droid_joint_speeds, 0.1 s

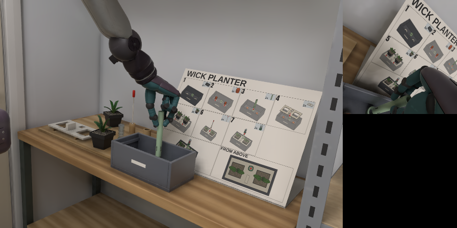R joints 20 32 -9 113 -2 -4 4, 506 -236 144, 0 -7 -100, 87 -50 3, 7, tips 15 33 125, 24 55 126, 6 56 126, -10 43 56, -22 41 51. Torso joints 773. Base. Camera -313 -588 410, 90 35 -26, 38 -92 7

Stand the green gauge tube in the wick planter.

[0.00, 0.06, 0.00, 0.00, 0.00, -0.06, 0.00, 1.00, -0.006, 0.010, -0.010, 0.000, 0.000, 0.000, 0.000, 0.000, 0.000, 0.000, 0.000, 0.000, 0.000, 0.000, 0.000, 0.000, 0.000, 0.000, 0.00]
